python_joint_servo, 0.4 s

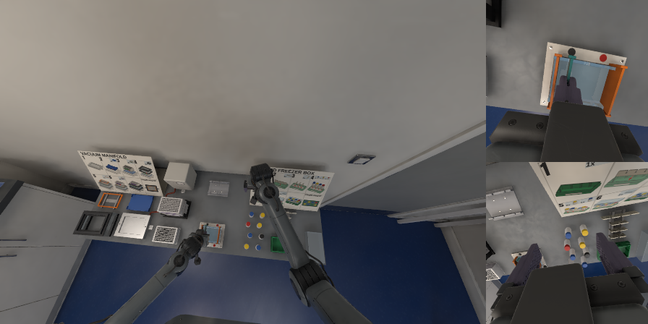R joints 12 -5 -28 86 7 -99 21, 462 -39 264, 0 0 -100, 0 -100 0, 94. L joints -25 24 -29 91 5 -44 33, 245 226 52, 29 0 -96, 0 -100 0, 3. Torso joints 786. Base. Camera 222 6 1039, 44 4 -89, 9 -100 0
right.servo_j([0.215, -0.092, -0.482, 1.496, 0.123, -1.731, 0.369])
right.gripper.move(0.094)
left.servo_j([-0.431, 0.416, -0.505, 1.580, 0.082, -0.760, 0.584])
left.gripper.move(0.003)
torso.move(0.786)
base.move(0.000, 0.000, 0.000)

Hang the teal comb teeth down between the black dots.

left.servo_j([-0.439, 0.421, -0.504, 1.596, 0.084, -0.767, 0.584])
left.gripper.move(0.018)
